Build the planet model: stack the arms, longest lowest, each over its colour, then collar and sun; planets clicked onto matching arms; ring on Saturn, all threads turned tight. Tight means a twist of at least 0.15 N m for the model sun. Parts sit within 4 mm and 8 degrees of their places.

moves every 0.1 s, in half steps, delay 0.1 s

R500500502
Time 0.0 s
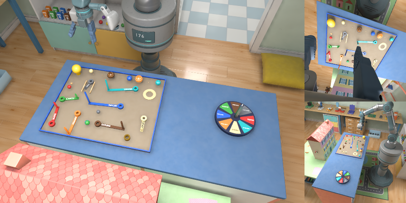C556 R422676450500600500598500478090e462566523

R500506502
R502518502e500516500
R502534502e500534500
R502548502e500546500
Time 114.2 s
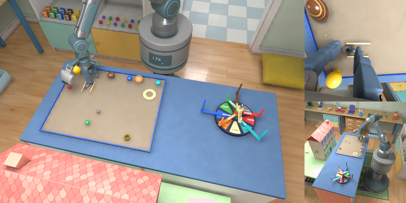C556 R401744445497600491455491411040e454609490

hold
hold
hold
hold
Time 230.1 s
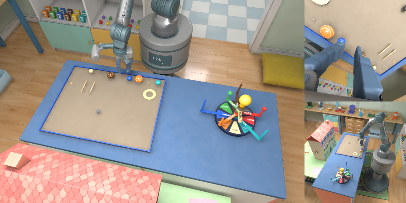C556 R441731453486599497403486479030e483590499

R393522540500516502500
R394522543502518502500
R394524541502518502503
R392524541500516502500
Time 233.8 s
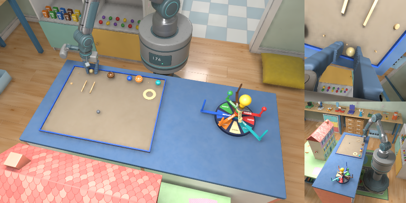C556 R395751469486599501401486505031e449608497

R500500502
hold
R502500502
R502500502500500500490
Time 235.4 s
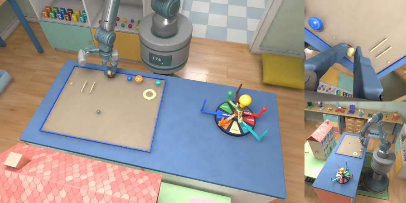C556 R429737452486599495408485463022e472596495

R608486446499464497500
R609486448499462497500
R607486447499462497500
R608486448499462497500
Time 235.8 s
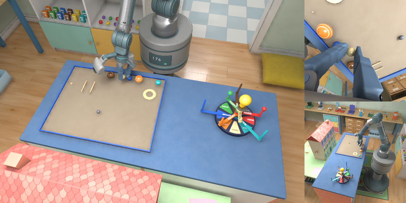C556 R451734441487599492421485440022e484592493

R607486448500462497500
R607486447498462499500
R607486446499462499500
R608486447500462497500
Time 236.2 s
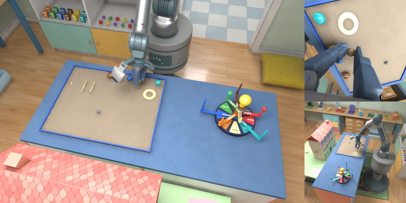C556 R473731430490599489440485422022e495591491

R608484447500462497500
R607486448498462497500
R608486447498462497500
R608486447499462498500
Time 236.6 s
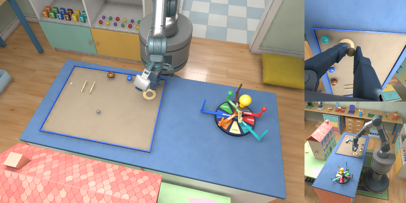C556 R495727419493599487463485408022e504591489

R607486445499462498500
R606484446499462498500
R606486448499462496500
R608486447499462496500
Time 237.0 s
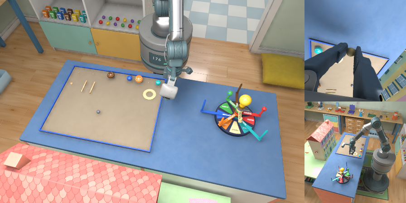C556 R516724409497599486488486402022e512593485

R609486447500462498500
R608484447500462498500
R607484448500462498500
R605484447498462498500
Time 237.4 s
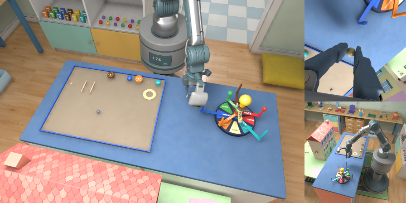C556 R538721398501599486515486402022e520597480

R605486448498462498500
R606484448498462498500
R605484448499464498500
R605484448499464497500
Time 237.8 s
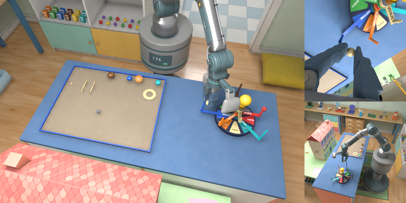C556 R560717387505599487541486410022e529603473

R605486449499462497500
R603486451499462497500
R598494453499466497500
R587504459500470497500
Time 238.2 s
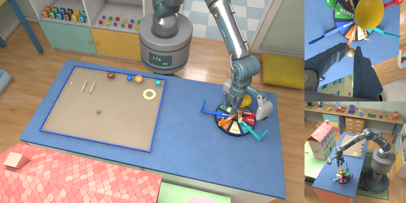C556 R582714376509599489563486424022e539614465

R560518472498478499500
R533526484499488499500
R511520494499496499500
hold
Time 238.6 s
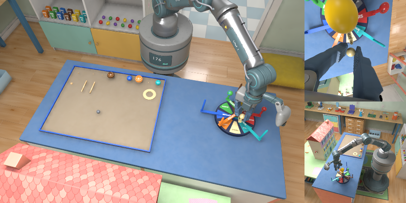C556 R593718371510599491573486433022e546625458

hold
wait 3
R496500501
R494500503
hold
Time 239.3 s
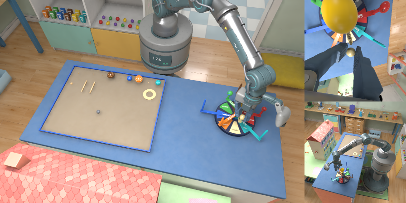C556 R593718370510599491573486433022e546626458

hold
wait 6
R508504511
R515510519
R513514519
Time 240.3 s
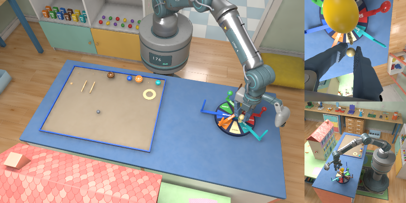C556 R593719371510599491573486433022e546625458

R504516510
R501514504
R500514503
hold
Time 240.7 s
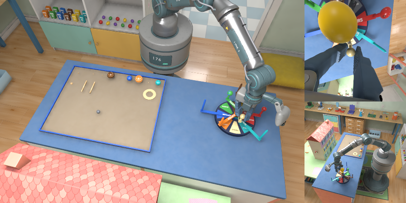C556 R595722373510599491573486433022e548626459

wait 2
R499502501
R499506501
R499510504
R499514504
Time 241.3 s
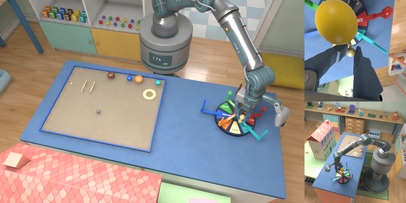C556 R595723373510599490573486433022e548626458

R499518504
R497522506
R497526506
R497530506
R497534506
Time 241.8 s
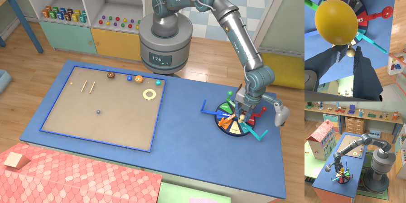C556 R595723373510599490573485433022e548626459

R497538506
R496542507
R499502501500500500500
hold
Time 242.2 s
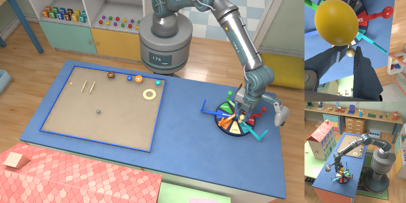C556 R595723373511599489573485433022e548626459

hold
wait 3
R497498503503500500500
R497496503
hold
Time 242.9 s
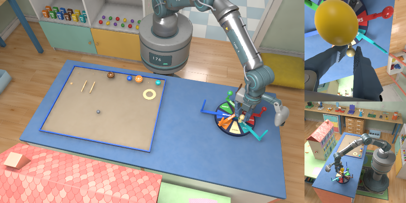C556 R595723373511599490573485433022e548626459

hold
hold
R499498501500500500511
hold
hold
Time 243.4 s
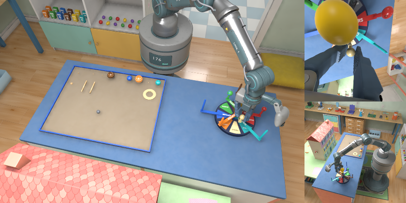C556 R595723373511599490573485433023e548625459

R499502504
hold
R500498503
R503494500
hold
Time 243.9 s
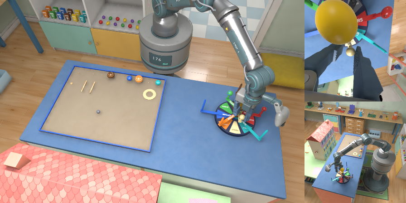C556 R596722373511599490573486433033e548626459

hold
hold
R494474503
R486448508
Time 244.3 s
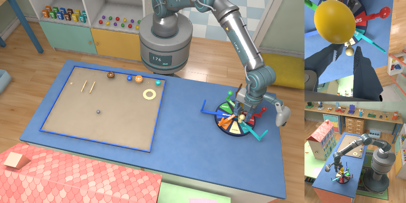C556 R596722373511599490573486433033e548626459

R460432522500498500500
R433444537501496501503
R412472550501494501503
R400502557503494503500
